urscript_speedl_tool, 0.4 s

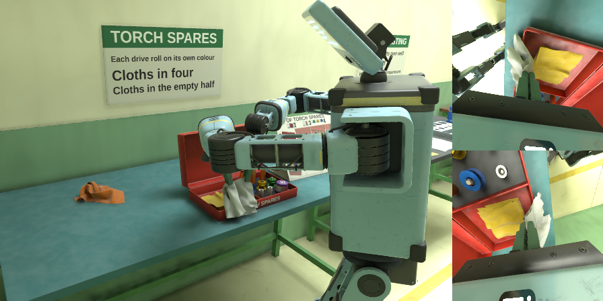R 96 534 1244, -14 97 -18, 51 -8 -85, 4. L 28 529 1198, 22 98 5, -57 8 82, 2. Base. Camera 665, 1 32 95, 100 -4 0

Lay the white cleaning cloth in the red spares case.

speedl(in_tool([0.003, -0.085, 0.036, 0.07, -0.01, -0.02]), a=5) # right
rq_move(249) # right
speedl(in_tool([0.008, 0.082, 0.038, -0.05, 0.00, 0.01]), a=5) # left
rq_move(255) # left
set_base([0.000, 0.000, 0.000])
